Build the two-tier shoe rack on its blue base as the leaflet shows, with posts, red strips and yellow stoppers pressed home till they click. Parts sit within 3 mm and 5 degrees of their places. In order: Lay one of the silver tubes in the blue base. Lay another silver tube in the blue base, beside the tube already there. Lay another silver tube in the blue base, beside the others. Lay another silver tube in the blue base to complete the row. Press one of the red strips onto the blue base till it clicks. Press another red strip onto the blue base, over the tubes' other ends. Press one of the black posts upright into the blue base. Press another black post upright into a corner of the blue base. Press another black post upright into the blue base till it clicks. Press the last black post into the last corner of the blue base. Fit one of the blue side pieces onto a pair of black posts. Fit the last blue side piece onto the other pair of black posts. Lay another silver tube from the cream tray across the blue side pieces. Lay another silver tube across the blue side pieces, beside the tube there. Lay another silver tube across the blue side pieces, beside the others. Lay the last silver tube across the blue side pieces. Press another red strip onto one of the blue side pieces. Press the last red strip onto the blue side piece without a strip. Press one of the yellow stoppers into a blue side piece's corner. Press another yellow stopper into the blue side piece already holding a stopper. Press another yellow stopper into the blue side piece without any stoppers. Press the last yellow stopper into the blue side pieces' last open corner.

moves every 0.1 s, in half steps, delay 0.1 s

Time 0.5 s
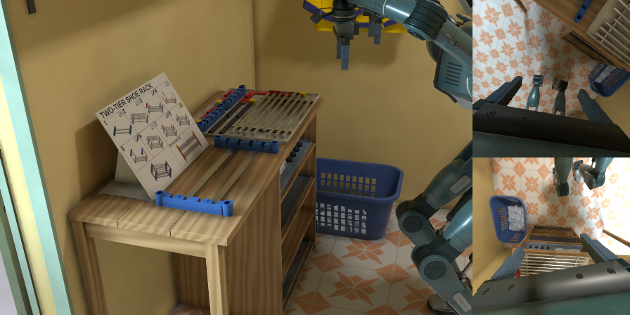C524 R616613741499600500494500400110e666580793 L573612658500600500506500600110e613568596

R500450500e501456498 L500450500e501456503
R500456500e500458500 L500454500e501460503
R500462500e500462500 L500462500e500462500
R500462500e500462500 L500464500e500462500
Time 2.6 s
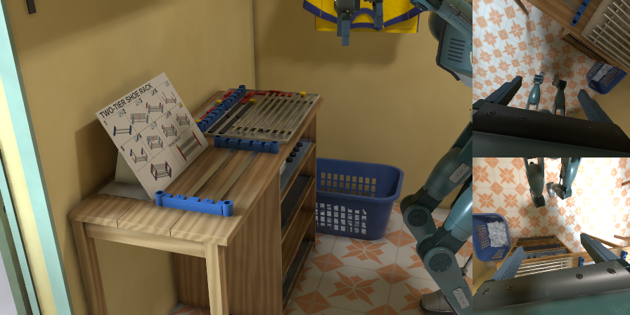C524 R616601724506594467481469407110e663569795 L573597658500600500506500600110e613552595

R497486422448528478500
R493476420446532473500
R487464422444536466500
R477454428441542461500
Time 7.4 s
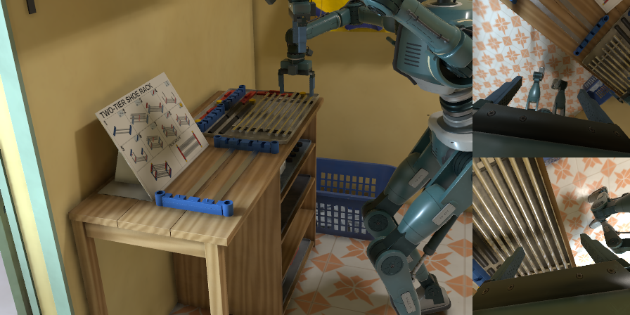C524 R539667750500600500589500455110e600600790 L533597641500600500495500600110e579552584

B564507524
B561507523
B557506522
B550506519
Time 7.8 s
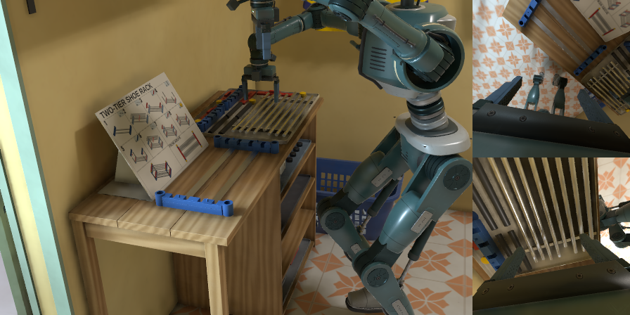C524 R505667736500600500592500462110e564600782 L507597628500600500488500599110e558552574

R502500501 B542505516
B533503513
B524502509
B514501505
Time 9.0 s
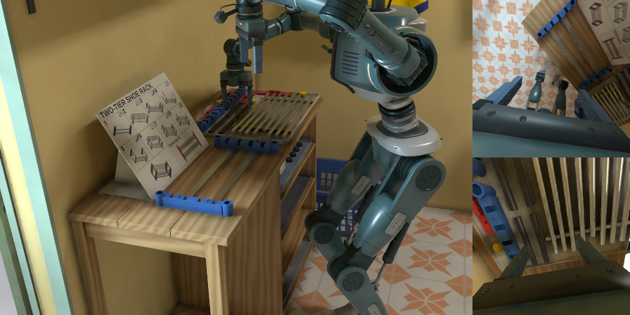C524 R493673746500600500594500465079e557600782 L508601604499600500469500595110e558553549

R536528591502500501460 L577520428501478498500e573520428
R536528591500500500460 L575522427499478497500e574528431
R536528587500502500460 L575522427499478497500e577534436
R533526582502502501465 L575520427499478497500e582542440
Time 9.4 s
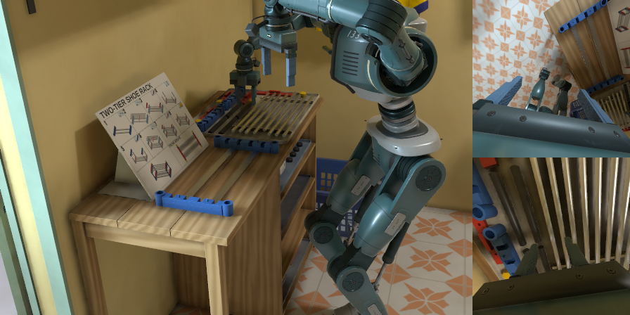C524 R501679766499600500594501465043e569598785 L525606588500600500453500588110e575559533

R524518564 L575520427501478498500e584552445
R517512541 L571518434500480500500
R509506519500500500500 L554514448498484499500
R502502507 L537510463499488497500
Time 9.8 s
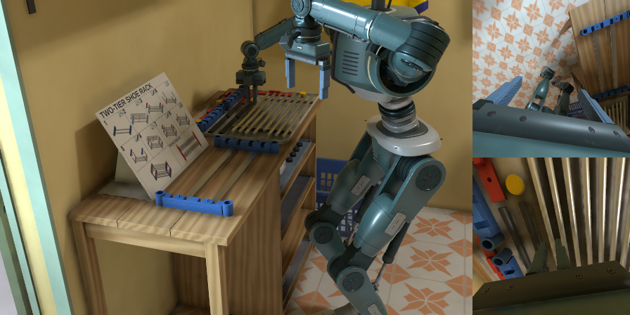C524 R505682776499600500593501465017e574597785 L540610574499600500440499580110e592571523

L518506483
hold
L501500498
hold
R500502500
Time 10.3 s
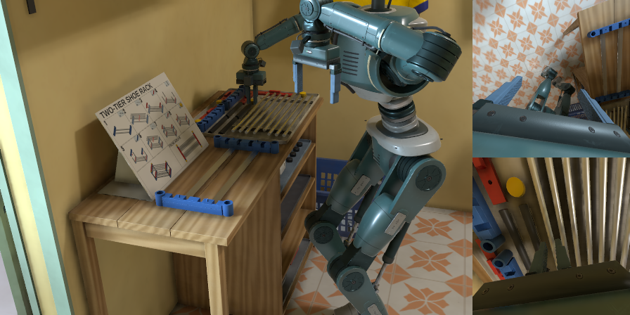C524 R505682776499600500593501464017e574597786 L542610572500600500438500579110e595574522

R498516499
R499530497
R501534498
R502532501
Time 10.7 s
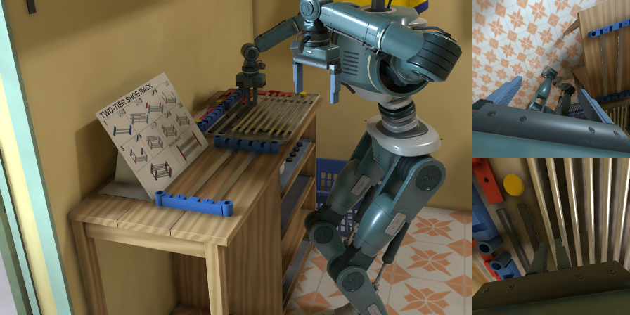C524 R505686776499600500594501465017e571598785 L542610572500600500438500579110e595574522

R500528500
R500524500
R500512500
hold
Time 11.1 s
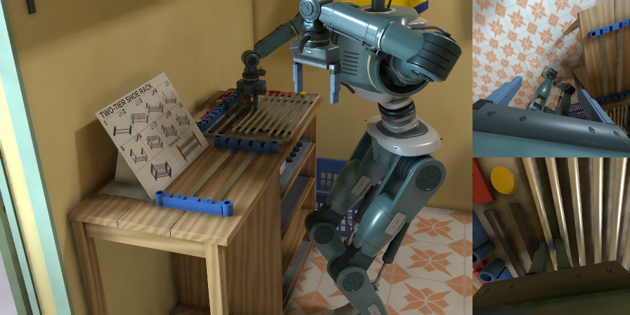C524 R505692776499600500593501464017e569599785 L542610572500600500438500579110e595574522

R500500500
R500500500500500500483
hold
hold
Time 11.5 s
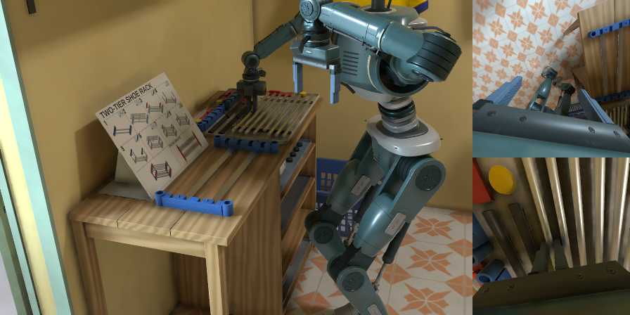C524 R505692776499600500593501464011e569599785 L542610572500600500438500579110e595574522

hold
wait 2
R500480500
R499460496
R492448472
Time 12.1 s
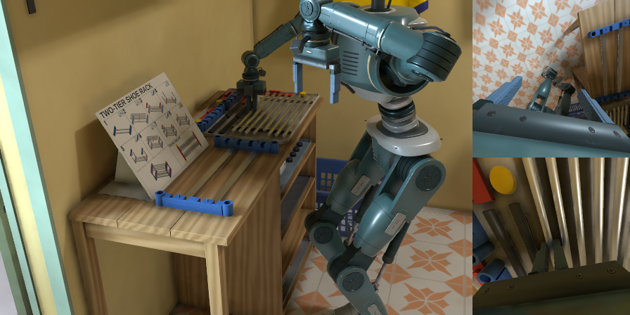C524 R505689776499600500593501464011e571598785 L542610572500600500438500579110e595574522

R483448447
R475460425
R472474409
R471484405
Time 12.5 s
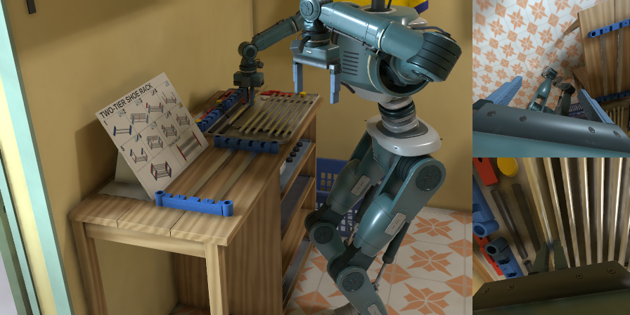C524 R501679763499600501593501464011e567599784 L542610572500600500438500579110e595574522

R470488403
R470492403
R468494402e426508475
R470498403
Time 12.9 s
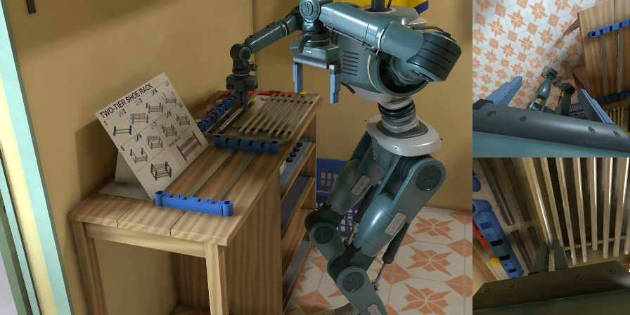C524 R493677738499600500593501464011e552601780 L542610572500600500438500579110e595574522

R470496403
R470498403
R468498402
R470500403
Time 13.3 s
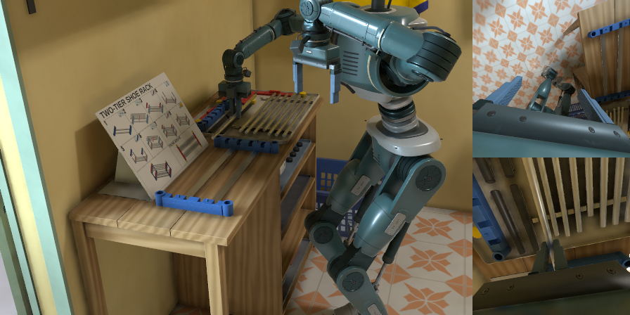C524 R487676719499600500593501464011e535604770 L542610572500600500438500579110e595574522

R470498403
R470498403499502502500e433502433
R470500403
R470502407
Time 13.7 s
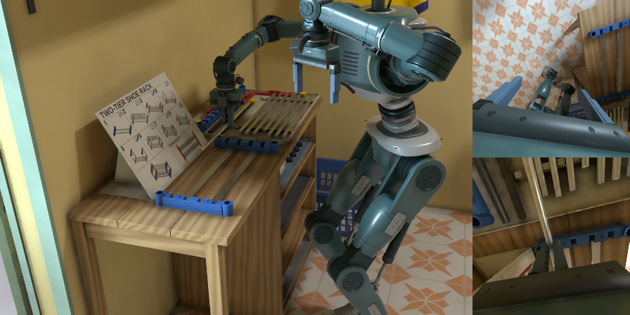C524 R480676697499600500593501463011e520606755 L542610572500600500438500579110e595574522

R473506412
R479508433
R487510456
R494508479
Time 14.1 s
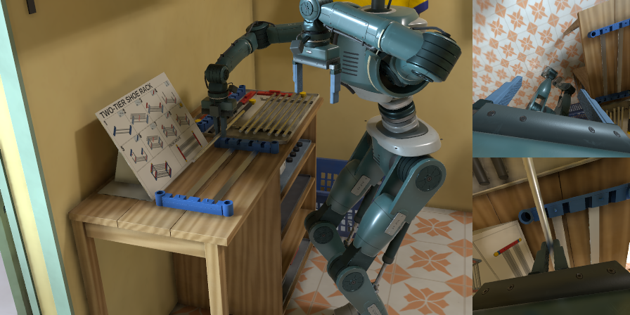C524 R475678680499600500593501463011e513608742 L542610572500600500438500579110e595574522

hold
hold
hold
hold
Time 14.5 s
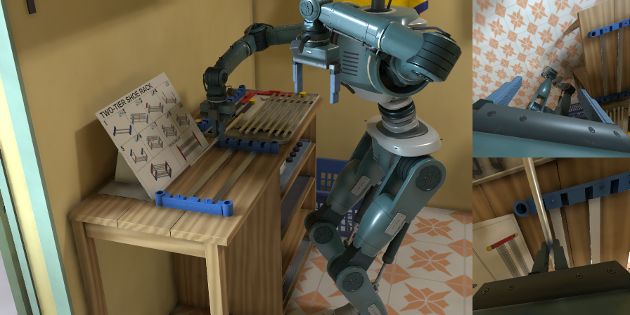C524 R475679678499600500593501463011e513608741 L542610572500600500438500579110e595574522

R491500481
R482500459503500499500
R476500442
R474500435502500501500 L500500500
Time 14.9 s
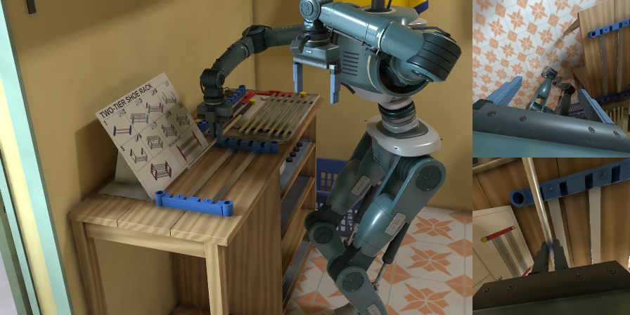C524 R471679670499600501593501463011e509609733 L542610572500600500438500579110e595574522

R476502436502500501500
R475502440503500499500e485498428
R476502442
R477504445502500501500
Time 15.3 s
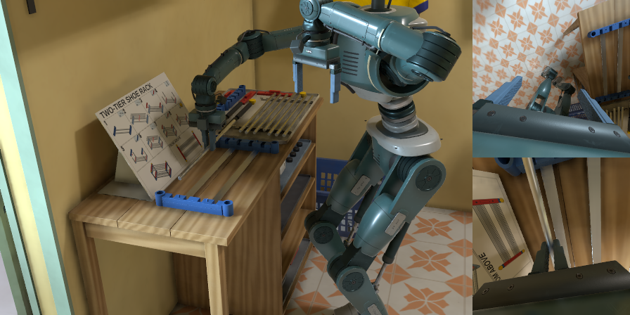C524 R466679657500600503593501463011e506610717 L542610572500600500438500579110e595574522

R482508450
R484508457
R487514469
R491520481
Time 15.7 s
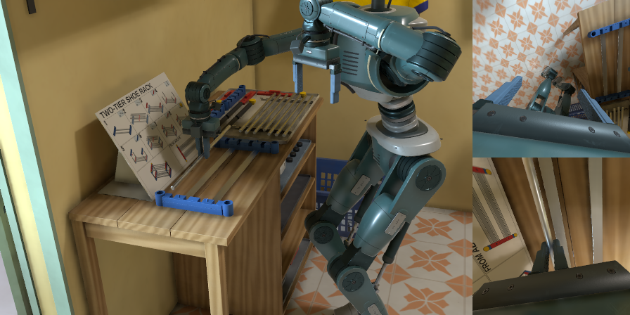C524 R463682647501600504593501463011e506612705 L542610572500600500438500579110e595574522

R496524492
R499522497
R499518497
R497516495
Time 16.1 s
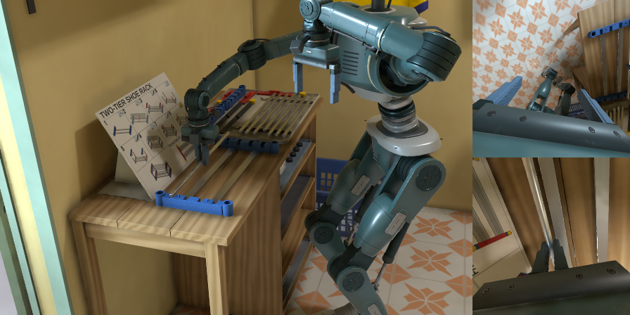C524 R462686646500600503593501463011e506615702 L542610572500600500438500579110e595574522

R499514497497500501500
R500510500
R500510500497500501500
R501510498495500503500
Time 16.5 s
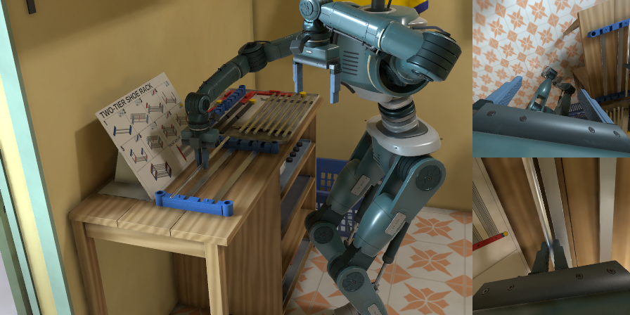C524 R462689645499600502593501463011e507616702 L542610572500600500438500579110e595574522

R500506500
hold
hold
R500500500500500500510
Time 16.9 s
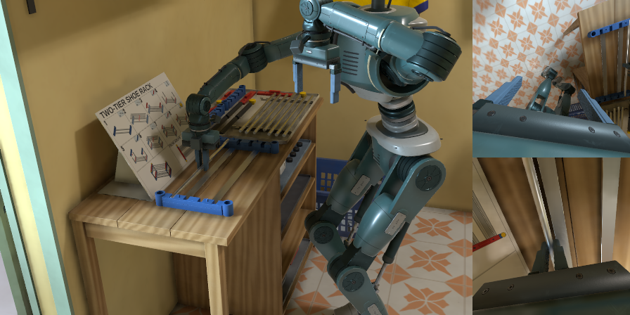C524 R462690645499600500593501464011e507617703 L542610572500600500438500579110e595574522

R500500500500500500508
hold
hold
R500498500
R500480500
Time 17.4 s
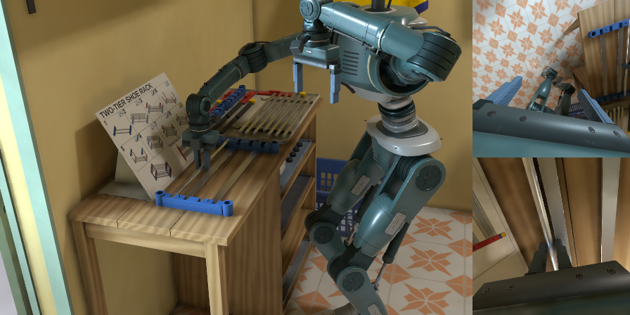C524 R462690645499600500593501464019e507617703 L542610572500600500438500579110e595574522

R501462504
R511452526e493468544
R521454553
R531466577
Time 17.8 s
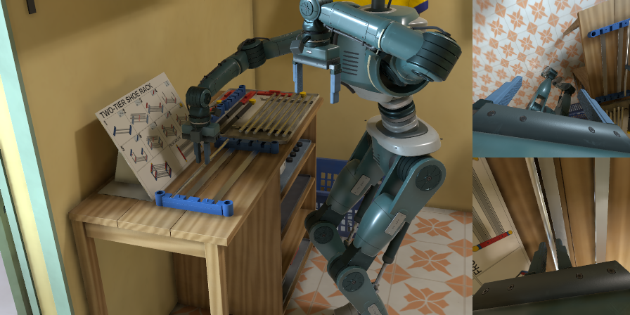C524 R463682649498600500593502464019e506611713 L542610572500600500438500579110e595574522

R535480590
R537488595
R539494596e528486599
R539498596
